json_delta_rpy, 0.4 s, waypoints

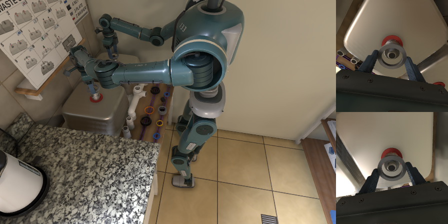R 578 -271 218, -1 1 -100, -5 -100 -1, 66. L 580 50 220, -1 -2 -100, 50 -87 1, 66. Base. Camera 73 738 927, 9 -64 -77, -99 -16 2

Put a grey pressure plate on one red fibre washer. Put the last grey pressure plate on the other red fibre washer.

{"right": {"position": {"x": -0.7, "y": 0.7, "z": -34.7}, "grip": 0.49}, "left": {"position": {"x": -0.2, "y": -0.1, "z": -35.3}, "grip": 0.49}, "base": {"forward": 0.1, "left": 0.0, "turn_left": 0.0}}
